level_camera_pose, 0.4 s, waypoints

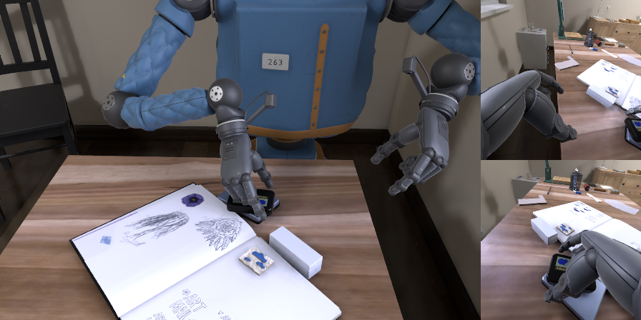R 40 539 628, 48 87 -10, -30 6 -95, 54, tips 16 -2 124, 28 94 125, 6 44 75, -13 40 67. L 267 452 593, -65 76 -4, -17 -8 98, 49, tips 17 -2 124, 28 -91 125, 6 -44 75, -13 -40 67. Camera 570, -1 58 82, 100 1 0
R510635407548587490470506405054t500500500i500500500m500500500r500500500 L567613398435576496483492598049t500500500i500500500m500500500r500500500

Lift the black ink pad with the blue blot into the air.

R510636407548587490470506405054 Li501500500m500500499
